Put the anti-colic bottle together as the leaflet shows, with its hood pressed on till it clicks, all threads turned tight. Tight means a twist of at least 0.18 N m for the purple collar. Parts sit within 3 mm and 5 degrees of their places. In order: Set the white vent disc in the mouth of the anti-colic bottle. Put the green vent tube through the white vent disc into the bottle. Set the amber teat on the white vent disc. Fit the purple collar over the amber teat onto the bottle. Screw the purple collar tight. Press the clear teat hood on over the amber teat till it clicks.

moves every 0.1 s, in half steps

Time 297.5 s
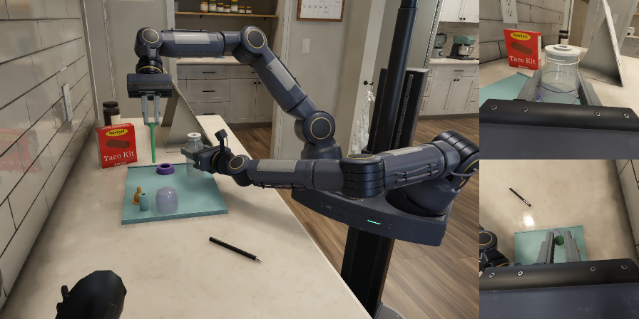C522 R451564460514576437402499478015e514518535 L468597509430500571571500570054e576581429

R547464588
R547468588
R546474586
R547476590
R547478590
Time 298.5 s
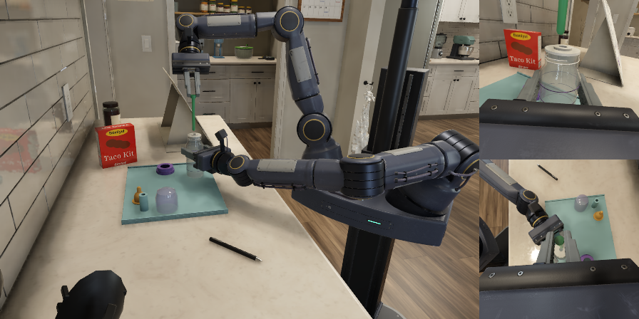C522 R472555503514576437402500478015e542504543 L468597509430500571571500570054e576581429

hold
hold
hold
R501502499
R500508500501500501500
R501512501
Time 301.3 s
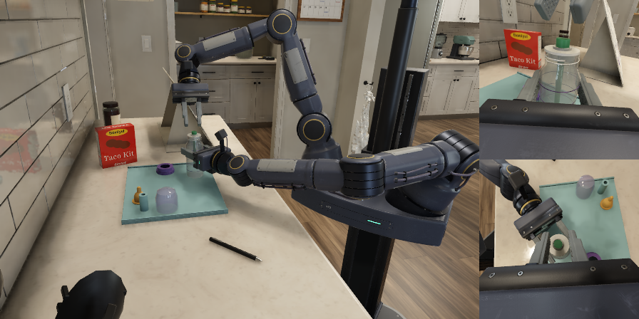C522 R471575501514578439403500477029e537506544 L468597509430500571571500570054e576581429

R455498432518484505500
R443530422528476509500
R445546428538472514500 L503498500
R448556428542468518500
R447560429543464522500
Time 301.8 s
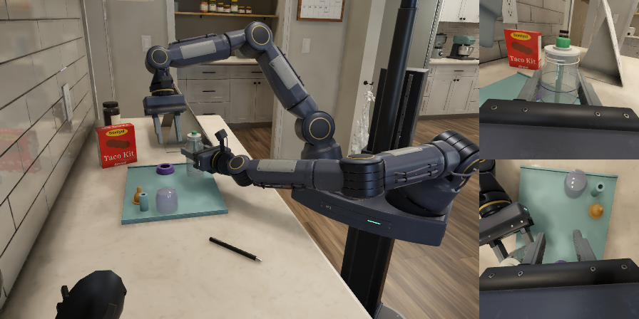C522 R456586481516594470412500453044e518516537 L468597509430500571571500570054e576581429

R444564432540464525500e424558423
R445562436536468526500
R447562438530472523500
R452556441524478519500
R463546452512488513500
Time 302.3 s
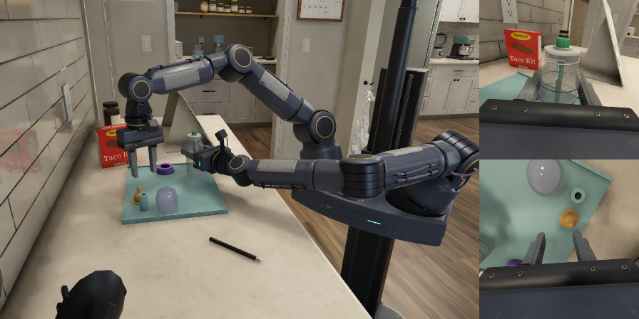C522 R441602464501600499426501432044e502531515 L468597509430500571571500570054e576581429

R477532467
R489514486
hold
hold
R504498502
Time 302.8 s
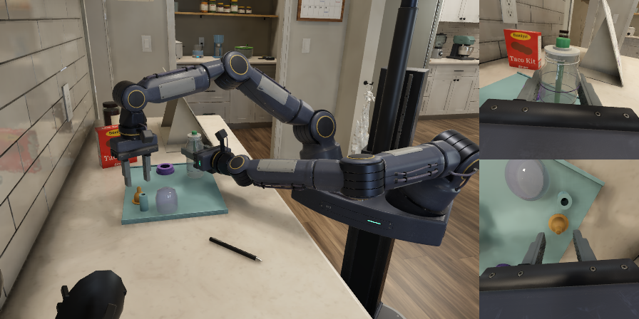C522 R439605461500600500427500432044e500536509 L468597509430500571571500570054e576581429

R504502502500500500496
R506520500
R506540500
R503548500
R503546500500500500496
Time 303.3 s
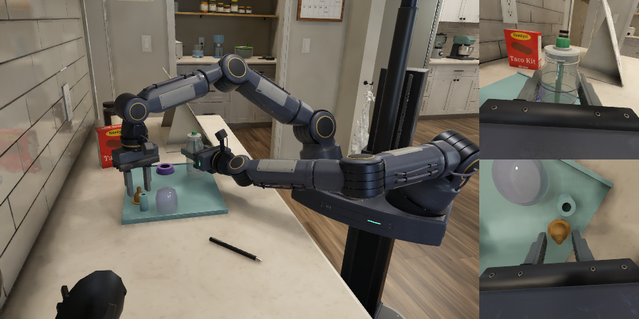C522 R439614461500600500426500432036e499538509 L468597509430500571571500570054e576581429

R503532500
R504516502
R504506502
hold
hold
R503498500501500501496
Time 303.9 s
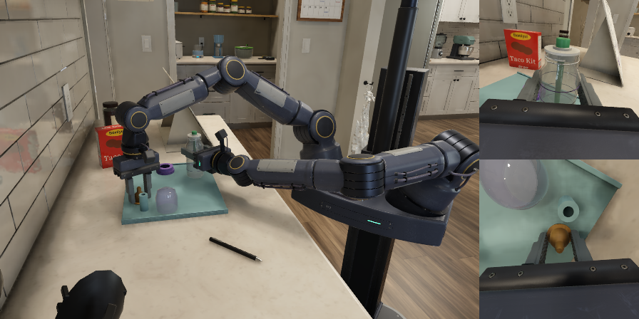C522 R439618461500600500426500432036e498539509 L468597509430500571571500570054e576581429

hold
hold
R503496500500500500496
hold
R503498500500500500496
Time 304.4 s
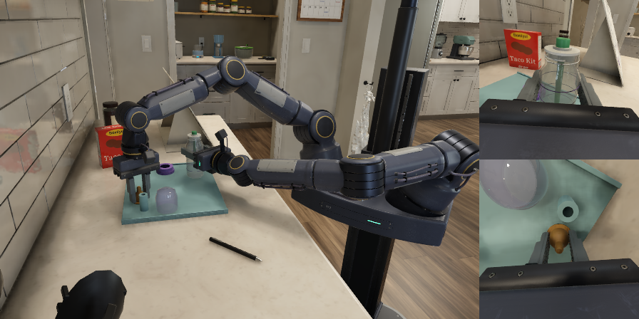C522 R439618461500600501426500432029e498539509 L468597509430500571571500570054e576581429

hold
R503498500500500500496
R504494504
R515478516500500500496
R526460530
R537442545499500501506
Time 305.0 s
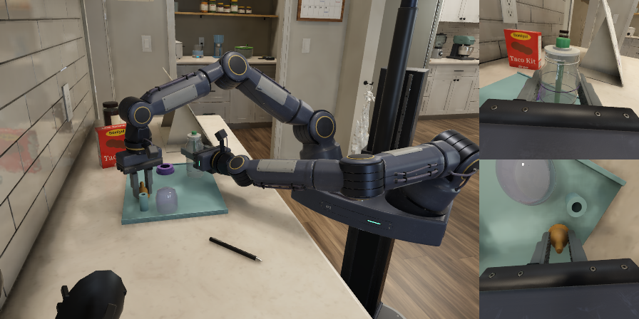C522 R441616463500600501427500432027e500535512 L468597509430500571571500570054e576581429

R542432556
R545428559
R548428559501500499506
R548430556
R547430558
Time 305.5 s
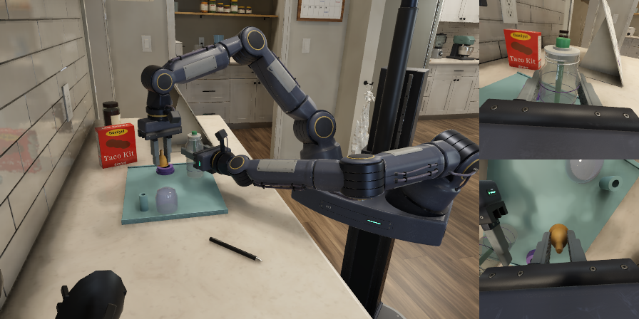C522 R452598478499600500426499432025e514518527 L468597509430500571571500570054e576581429

R548432559
R549434561499500499506
R549436564
R551440565
R552456564
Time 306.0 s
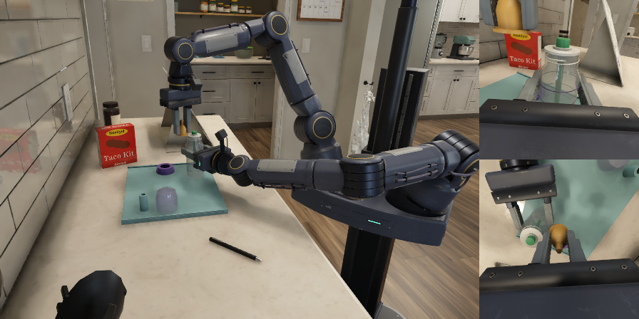C522 R465579496500600499426499432024e531507538 L468597509430500571571500570054e576581429

R548474559
R533502541501500499500
R515524519
R504522504
hold
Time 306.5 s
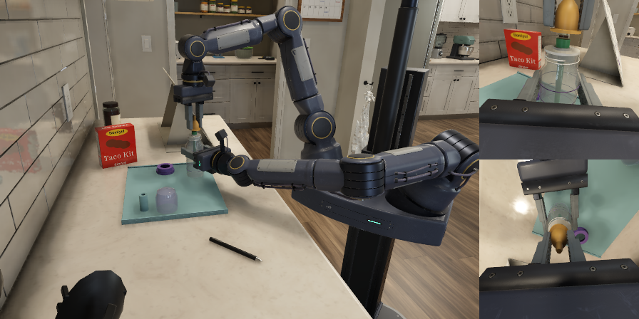C522 R472580505500600500426500432024e540504541 L468597509430500571571500570054e576581429

hold
hold
R501506499
R501514499
R503516500
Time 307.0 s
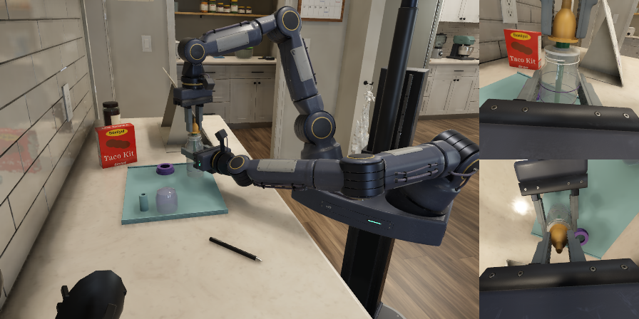C522 R472582505500600500426500432024e539504541 L468597509430500571571500570054e576581429

R503512500
R503506500
R503502500500500500534
hold
hold
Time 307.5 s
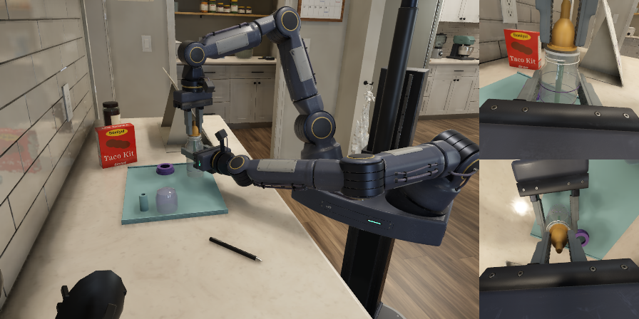C522 R472583505500600500426500432033e538504541 L468597509430500571571500570054e576581429

hold
hold
hold
hold
hold
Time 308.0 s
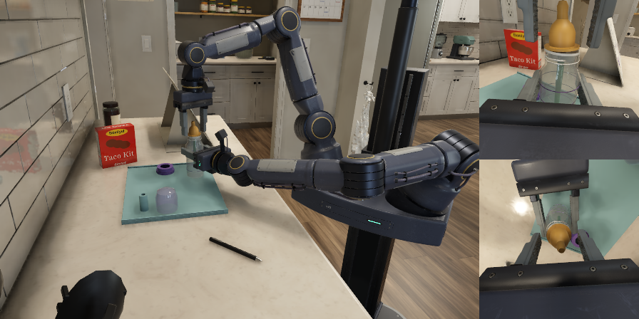C522 R472583505500600500426500432058e538505541 L468597509430500571571500570054e576581429

R487508524500500500520
R468518547
R443530556
R428536546
R420544515
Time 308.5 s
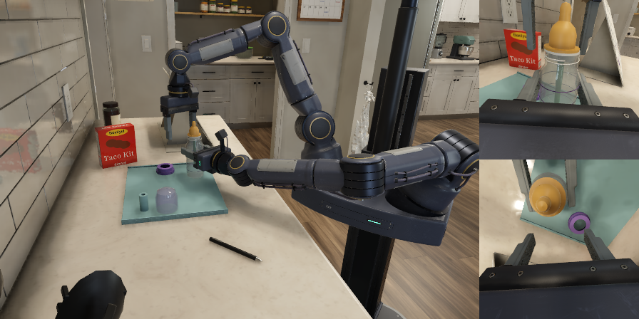C522 R458591515501600500426501432078e531508540 L468597509430500571571500570054e576581429

R424550484500500503500
R444566473
R467578479e445540491
R488570490
R499552496
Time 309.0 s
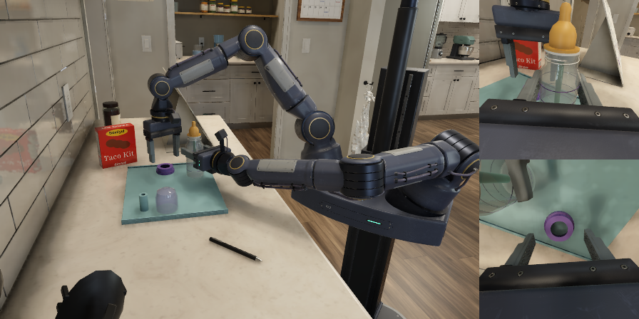C522 R446609511500600500426500432078e514518536 L468597509430500571571500570054e576581429

R501524499
R503506500
hold
hold
R503520500
R504540499500498500500
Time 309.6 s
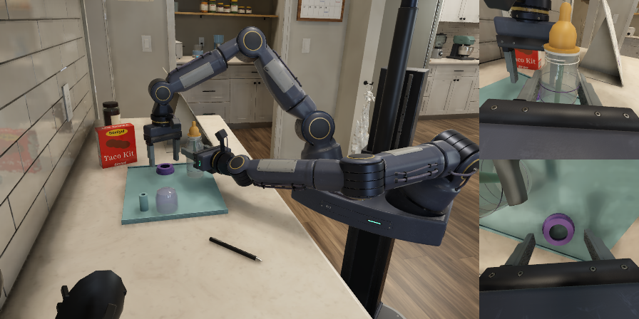C522 R446613510500600500427500432078e513520536 L468597509430500571571500570054e576581429

R504536502
R504516502
R503504500
hold
R503498500
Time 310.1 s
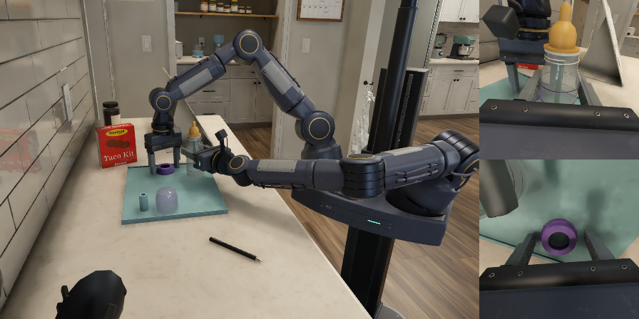C522 R446619510500600500427500432078e511521536 L468597509430500571571500570054e576581429

R503498500500500500468
hold
hold
hold
hold
hold
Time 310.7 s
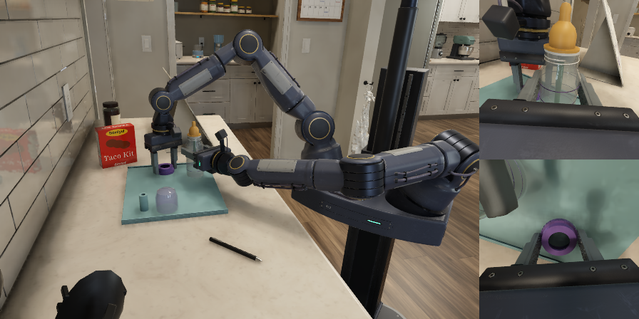C522 R446619510500600500427500432057e511522536 L468597509430500571571500570054e576581429

R503492500
R504468502500496500500
R506440500500492500500
R511414497500488500500
R520400495500484500500
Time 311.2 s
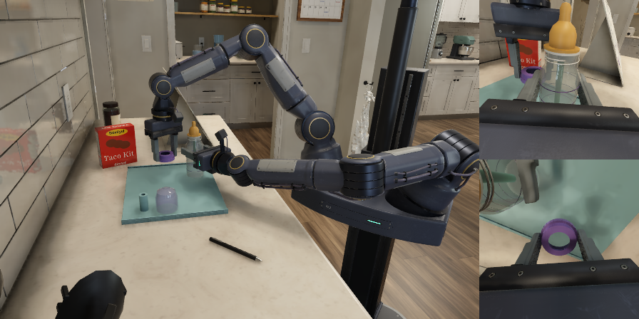C522 R447607510500600500431500428057e515518537 L468597509430500571571500570054e576581429

R528398495500480500500
R536396494500478500500
R541398491500478500500
R546402490500478500500
R550406491500476500500
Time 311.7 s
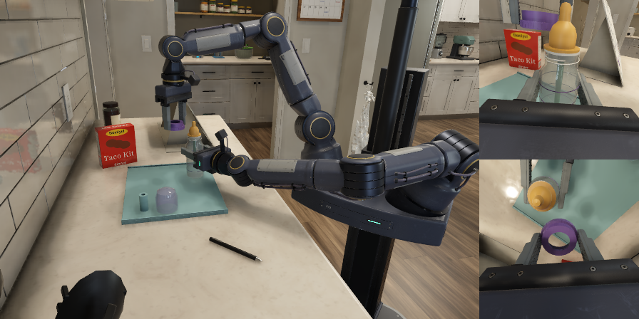C522 R458578508499600500448500414057e529509539 L468597509430500571571500570054e576581429

R554412490500476500500
R564434486501478499500
R567466483501480499500
R547522489500482500500
R524566496499484499500
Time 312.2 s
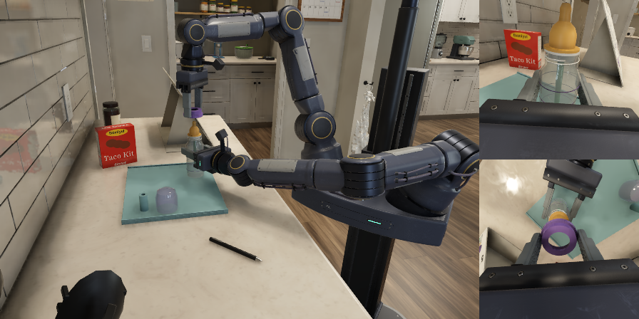C522 R471571505499600500466500406057e541504541 L468597509430500571571500570054e576581429

R508572500499488499500
R504552502500492500500
R504526502
hold
R503498500
hold
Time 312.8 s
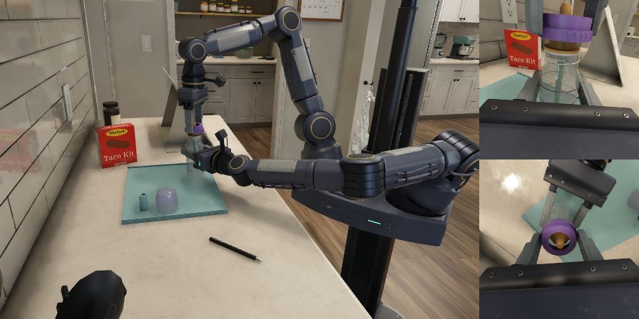C522 R472581505500600500471500404057e540504541 L468597509430500571571500570054e576581429

hold
R503502500
R503508500
R501512501
R501514501
R503514500
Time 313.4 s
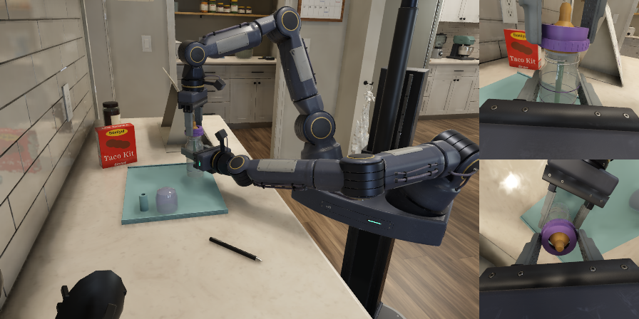C522 R472584505500600500471500404057e539505541 L468597509430500571571500570054e576581429

R503514500
R503510500
R503506500
hold
R503500500
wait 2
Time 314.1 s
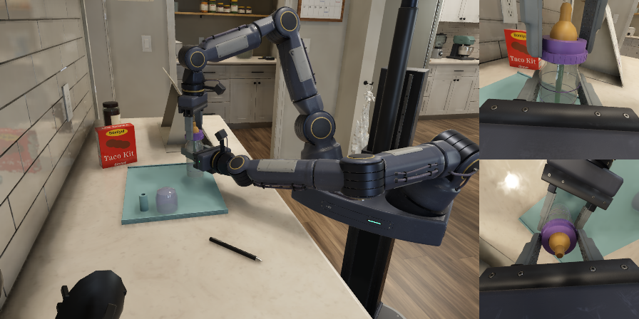C522 R472586505500600500471500404057e538505541 L468597509430500571571500570054e576581429

R503500500499546501500
R503500500499592501500
R503500500500610500500
R503500500500612500500
R503500500499612501500
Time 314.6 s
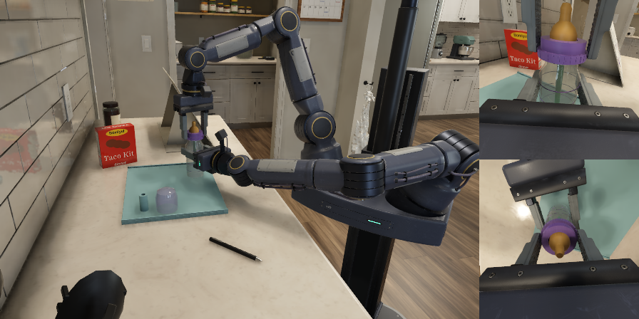C522 R472586505500600500414500449057e538505540 L468597509430500571571500570054e576581429

R503502500499612501500
R503500500500610500500
R503500500500610500500
R503500500499610501500
R503500500499610501500
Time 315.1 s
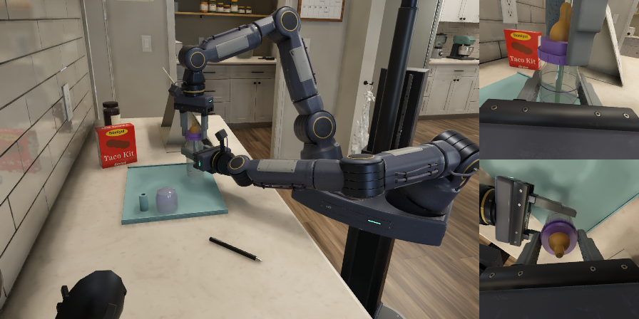C522 R472587505500600500413500549057e538504540 L468597509430500571571500570054e576581429

R504500499500612500500
R503500500500610500500
R503502500500610500500
R503502500499612501500
R501500499499612501500
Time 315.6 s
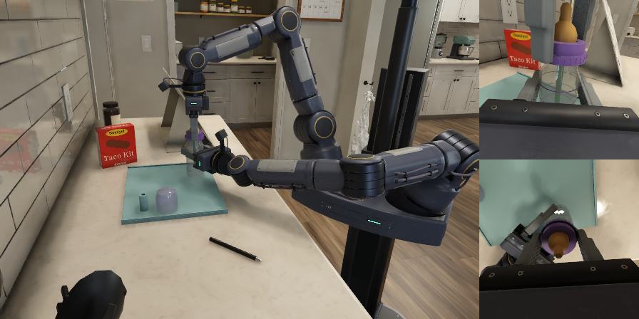C522 R472587505500600500498500600057e538504540 L468597509430500571571500570054e576581429

R501500499499612501500
R501500499499610501500
R504502499499612501500
R501500499499610501500
R501500499499612501500
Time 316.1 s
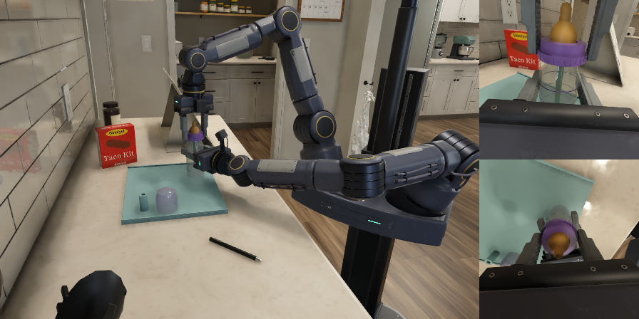C522 R472587505500600501585500552057e538504539 L468597509430500571571500570054e576582429

R501500499499612501500
R503500500499610501500
R501500499499610501500
R501502499499602501515
R501500499499566501500
